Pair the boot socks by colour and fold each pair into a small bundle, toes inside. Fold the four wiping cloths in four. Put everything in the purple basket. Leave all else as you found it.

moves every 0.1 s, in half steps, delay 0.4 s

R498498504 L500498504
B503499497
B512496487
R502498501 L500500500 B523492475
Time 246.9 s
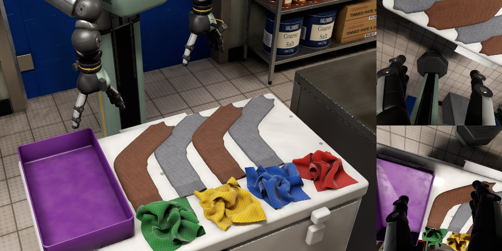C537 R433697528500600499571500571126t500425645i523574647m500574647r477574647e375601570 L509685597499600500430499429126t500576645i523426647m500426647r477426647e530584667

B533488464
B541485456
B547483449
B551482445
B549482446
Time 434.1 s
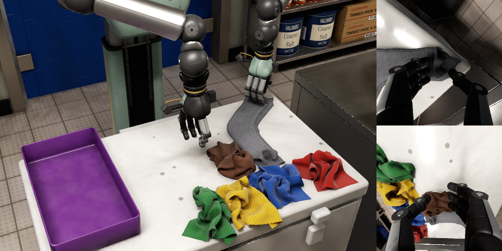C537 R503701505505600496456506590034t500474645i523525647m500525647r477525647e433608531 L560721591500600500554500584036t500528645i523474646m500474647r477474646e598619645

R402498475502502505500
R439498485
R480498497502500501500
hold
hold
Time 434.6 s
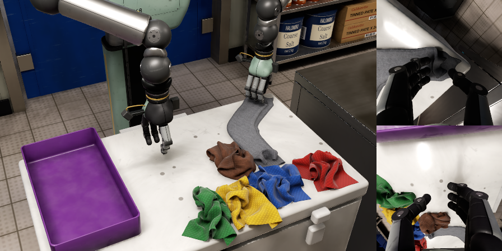C537 R475701497500600499457501590034t500474645i523525647m500525647r477525647e410607528 L560721591500600500554500584036t500528645i523474646m500474647r477474646e598619646

hold
hold
hold
hold
hold
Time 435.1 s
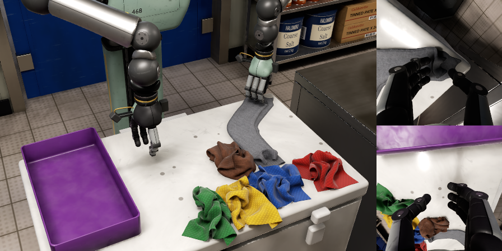C537 R473701496500600500457500590034t500474645i523525647m500525647r477525647e409607528 L560721591500600500554500584036t500528645i523474646m500474647r477474646e598619645

L497502501t500503500i500497500m500497500r500497500
L498506499
L498508499
L498508499
L498508499
L498508499
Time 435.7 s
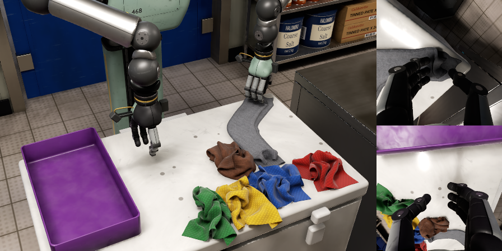C537 R473701496500600500457500590034t500474645i523525647m500525647r477525647e409607528 L560722591500600500554500584038t500529645i523473646m500473647r477473646e598619645

L497508501
L497506501
hold
L497500501
hold
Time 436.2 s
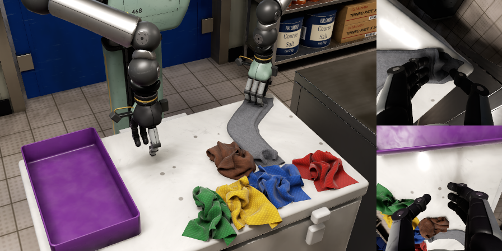C537 R473701496500600500457500590034t500474645i523525647m500525647r477525647e409607528 L560724591500600500554500584042t500531645i523471646m500471647r477471646e598620644

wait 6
L497502501
L497504501
L499504502
L499504502
hold
Lm500499500
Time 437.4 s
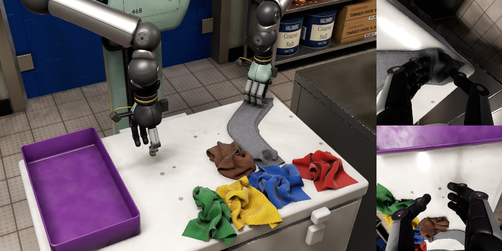C537 R473701496500600500457500590034t500474645i523525647m500525647r477525647e409607528 L559725591500600500554500584042t500531645i523471646m500471647r477471646e598621643

Lt500499500
L499504502m500500501
Lt500495499i500502500m500502500r500502500
Lt500498500i500501501m500501501r500501501
Lt500499500i500500501m500500501r500499500
L499502502503500499500t500496499i500502500m500502500r500502500
L499504502t500499500
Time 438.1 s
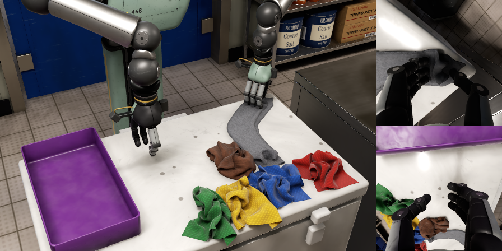C537 R473701496500600500457500590034t500474645i523525647m500525647r477525647e409607528 L559726590500600499554501584041t500530645i523471646m500472646r477472646e599622643

Lt500498500i500501500r500501500
Lt500495499i500503500m500503500r500502500
Lt500498500r500503500
Lt500499500i500501500m500501500r500501500
Lt500496499i500502500m500502500r500503500
